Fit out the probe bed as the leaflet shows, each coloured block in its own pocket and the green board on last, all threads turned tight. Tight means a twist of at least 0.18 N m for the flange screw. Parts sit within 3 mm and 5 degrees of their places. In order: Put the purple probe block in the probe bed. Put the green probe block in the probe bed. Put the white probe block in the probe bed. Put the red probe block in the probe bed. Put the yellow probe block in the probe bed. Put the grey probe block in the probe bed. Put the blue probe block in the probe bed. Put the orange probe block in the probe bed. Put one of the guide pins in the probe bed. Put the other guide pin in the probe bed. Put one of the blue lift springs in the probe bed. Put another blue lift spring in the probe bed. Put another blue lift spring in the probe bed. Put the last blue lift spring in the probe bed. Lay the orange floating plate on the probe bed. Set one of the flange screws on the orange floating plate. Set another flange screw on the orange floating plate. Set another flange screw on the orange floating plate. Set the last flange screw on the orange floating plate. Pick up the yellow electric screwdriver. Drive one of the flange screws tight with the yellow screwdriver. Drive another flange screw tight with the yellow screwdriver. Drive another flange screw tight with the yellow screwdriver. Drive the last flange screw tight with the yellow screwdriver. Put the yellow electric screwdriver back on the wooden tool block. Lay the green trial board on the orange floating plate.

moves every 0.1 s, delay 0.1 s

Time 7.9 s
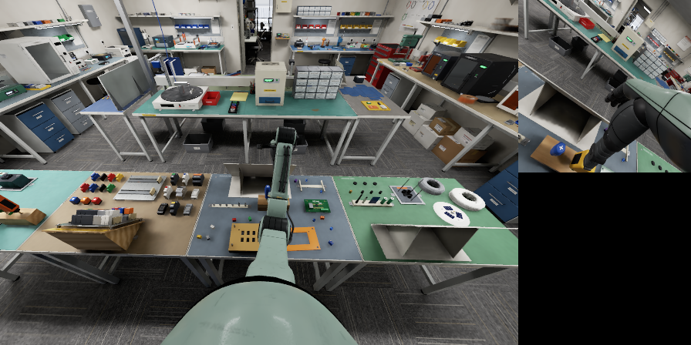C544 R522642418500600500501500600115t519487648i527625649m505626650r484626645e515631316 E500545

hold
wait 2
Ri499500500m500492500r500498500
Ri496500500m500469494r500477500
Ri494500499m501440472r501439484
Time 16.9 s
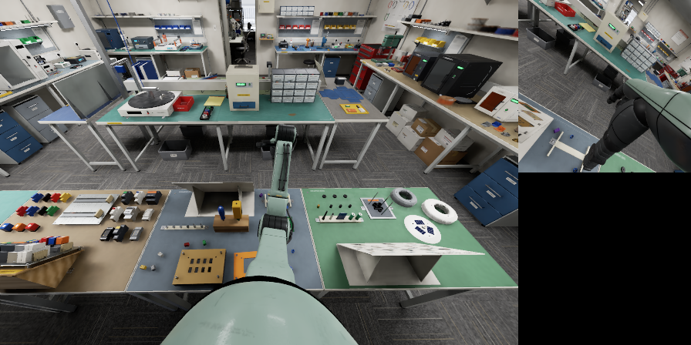C544 R522641418500600500501500600083t520487647i520625648m508552589r487548580e515631316 E500545

hold
hold
hold
hold
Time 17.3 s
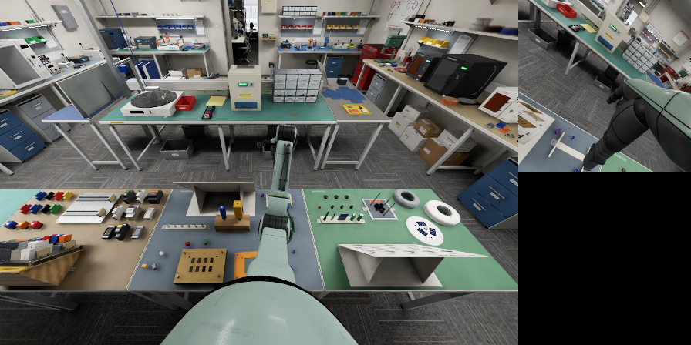C544 R522641418500600500501500600083t520487647i520625648m508552589r487548580e515631316 E500545

hold
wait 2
R500499500e500502502
Re500503503
Re501505504
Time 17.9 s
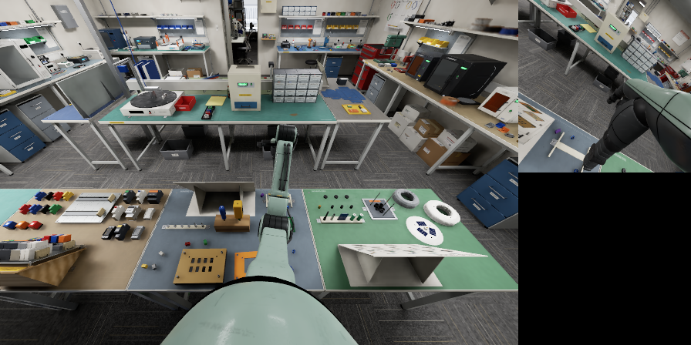C544 R522640418500600500501500600083t520487647i520625648m508552589r487548580e515631317 E500545

Re501506504
Re501507505
Re501507506
Re501508507
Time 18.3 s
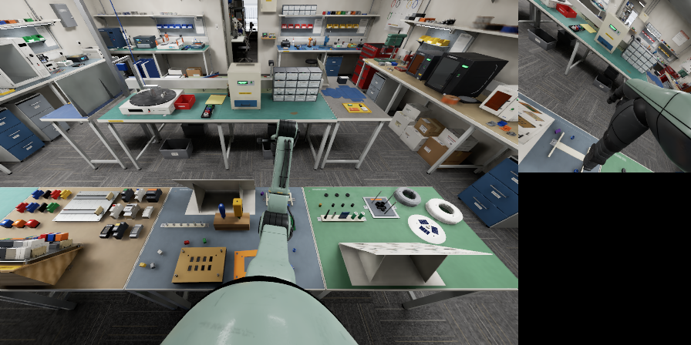C544 R522635418500600500501500600083t520487647i520625648m508552589r487548580e516629319 E500545

R500499500e501509508
Re501509509
Re501509509
Re501509508
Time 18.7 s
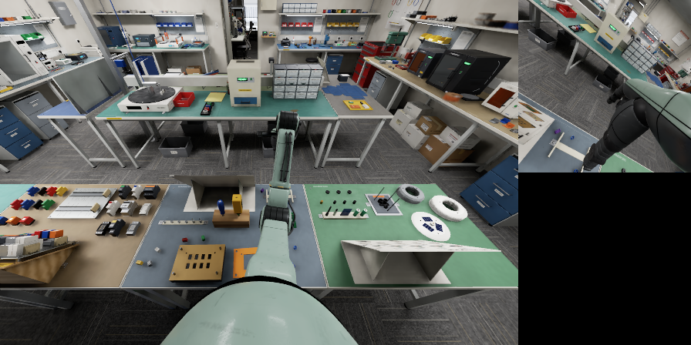C544 R522625418500600500501500600083t520487647i520625648m508552589r487548580e516623323 E500545

Re501508508
Re501508508
Re501508508
Re501508508
